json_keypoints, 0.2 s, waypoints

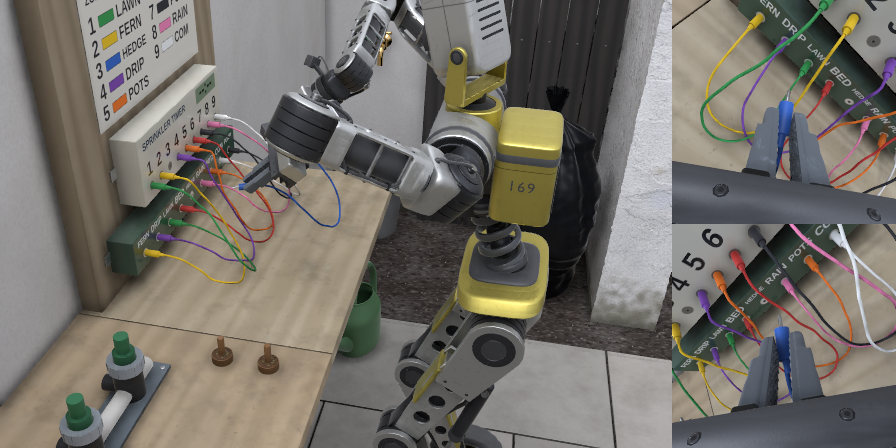R 445 -58 238, 76 7 -65, -26 -88 -40, 11. L 434 136 212, 74 8 -67, 39 -86 32, 11. Base. Camera -68 1314 909, 23 -82 -53, -96 -27 0
{"right": {"points": [354.5, -66.5, 316.2, 449.3, -44.2, 244.3, 441.0, -71.6, 231.7]}, "left": {"points": [345.9, 125.9, 292.8, 440.5, 122.6, 217.4, 428.4, 149.4, 207.4]}, "base": [0.0, 0.0, 0.000]}

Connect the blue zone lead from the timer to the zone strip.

{"right": {"points": [399.7, -65.1, 328.8, 489.9, -29.4, 257.3, 487.4, -47.4, 248.1]}, "left": {"points": [371.9, 127.6, 305.3, 464.7, 112.2, 230.1, 459.6, 130.4, 222.8]}}
